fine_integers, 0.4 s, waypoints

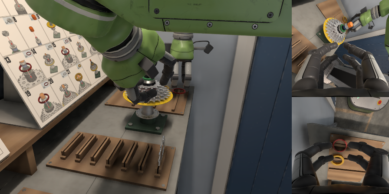R 462 -273 27, 0 1 -100, -19 98 1, 36, tips 18 -26 131, 18 26 131, -18 26 131, -18 -26 130. L 487 28 148, -10 -78 -62, -58 -46 67, 13, tips 19 14 147, 18 -15 147, -18 -14 146, -18 14 147. Base. Camera 397 434 300, 22 -89 -41, -97 -24 2
46176,-27343,2745,-2944,31238,105,3554,1848,-2595,13068,1842,2559,13090,-1842,2600,13074,-1842,-2555,13046,48733,2762,14792,21274,-7353,2248,1320,1854,1449,14679,1842,-1471,14651,-1842,-1449,14643,-1842,1443,14674,0,0,0

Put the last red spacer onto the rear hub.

46073,-27449,2571,-2754,31300,12,3541,1847,-2566,13068,1842,2550,13098,-1842,2621,13083,-1842,-2577,13056,47269,5716,13401,21450,-12954,2873,1347,1854,1472,14688,1842,-1467,14686,-1842,-1445,14679,-1842,1473,14685,-2,-15,-6
